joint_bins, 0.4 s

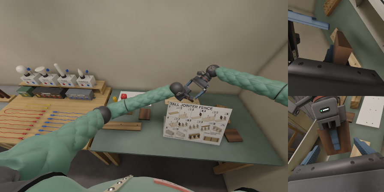R joints 70 56 -87 88 125 -78 -97, 747 -316 265, -35 61 -71, 87 50 0, 110. L joints 47 9 -69 94 -143 58 -76, 739 -303 224, 35 -61 -71, -36 61 -71, 18. Torso joints 901. Base. Camera 146 -2 859, 67 5 -74, 7 -100 -1

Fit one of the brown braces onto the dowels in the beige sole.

134 139 130 111 134 106 110 255 117 120 145 120 115 157 187 0 127 128 128 128
